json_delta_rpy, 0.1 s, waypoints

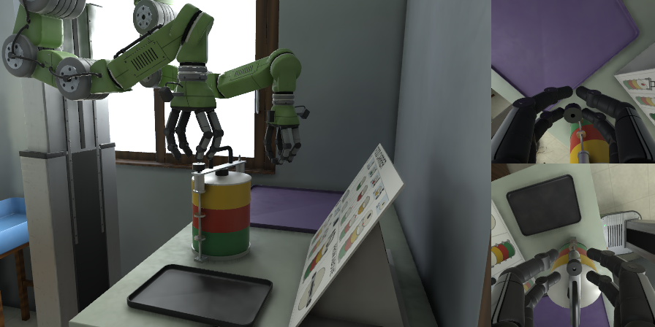R 458 -193 254, -1 0 -100, -99 13 1, 38, tips 19 -27 147, 18 27 147, -18 27 147, -18 -27 146. L 548 130 198, 0 0 -100, 81 -59 0, 3, tips 18 11 144, 18 -8 142, -18 -19 146, -18 20 146. Base. Camera 877 -874 384, -40 90 -19, 91 40 1

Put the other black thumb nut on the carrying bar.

{"right": {"position": {"x": -1.6, "y": -0.1, "z": 0.7}, "rotation": {"roll": 0.1, "pitch": -0.2, "yaw": -0.5}, "thumb": {"thumb_x": 0.0, "thumb_y": -0.1, "thumb_z": 0.0}, "index": {"index_x": 0.0, "index_y": 0.1, "index_z": -0.1}, "middle": {"middle_x": 0.0, "middle_y": 0.3, "middle_z": -0.1}, "ring": {"ring_x": 0.0, "ring_y": -0.1, "ring_z": -0.1}}, "left": {"position": {"x": -35.8, "y": -92.3, "z": 60.0}, "rotation": {"roll": -0.1, "pitch": -0.1, "yaw": 24.2}, "thumb": {"thumb_x": 0.0, "thumb_y": 0.7, "thumb_z": -0.6}, "index": {"index_x": 0.0, "index_y": 0.4, "index_z": 0.0}, "middle": {"middle_x": 0.0, "middle_y": 11.6, "middle_z": -3.9}, "ring": {"ring_x": 0.0, "ring_y": -11.7, "ring_z": -3.9}}, "base": {"forward": -0.5, "left": 0.2, "turn_left": 0.0}}
